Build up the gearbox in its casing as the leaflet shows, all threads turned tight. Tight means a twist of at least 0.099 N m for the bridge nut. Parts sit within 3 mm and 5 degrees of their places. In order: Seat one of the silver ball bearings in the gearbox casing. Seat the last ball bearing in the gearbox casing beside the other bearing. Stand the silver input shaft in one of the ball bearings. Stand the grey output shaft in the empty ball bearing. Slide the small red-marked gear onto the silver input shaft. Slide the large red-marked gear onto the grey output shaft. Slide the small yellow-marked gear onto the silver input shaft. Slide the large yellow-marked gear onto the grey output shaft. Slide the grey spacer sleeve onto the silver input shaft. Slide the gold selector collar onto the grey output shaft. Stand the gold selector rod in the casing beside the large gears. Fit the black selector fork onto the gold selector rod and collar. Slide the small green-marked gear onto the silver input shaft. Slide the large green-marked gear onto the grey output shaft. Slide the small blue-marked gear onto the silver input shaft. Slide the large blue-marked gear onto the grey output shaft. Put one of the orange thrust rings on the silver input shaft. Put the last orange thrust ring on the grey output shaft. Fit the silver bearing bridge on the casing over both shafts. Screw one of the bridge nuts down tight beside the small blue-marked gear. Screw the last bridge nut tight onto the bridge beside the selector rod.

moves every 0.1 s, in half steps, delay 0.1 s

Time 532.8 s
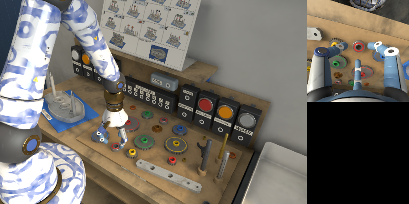C533 R474654424500600500436500577056t500464647i531518647m469518647e445521394

R506518500
R506526500
R506530500
R504526500
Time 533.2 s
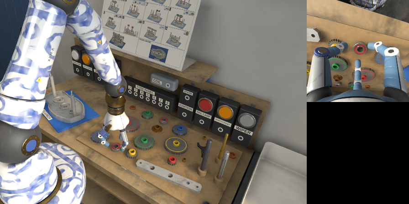C533 R475659424500600499436500576056t500464647i531518647m469518647e448524398

R501518498
R500510500
R500508500
hold
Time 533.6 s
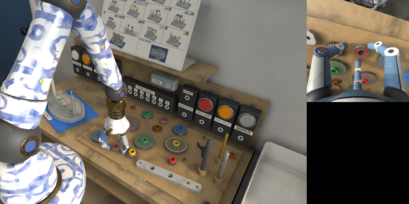C533 R476662424500600500436500577056t500464647i531518647m469518647e450525400

hold
hold
Rt500505500i495497500m505497500
hold
Rt500505500i495497500m505497500
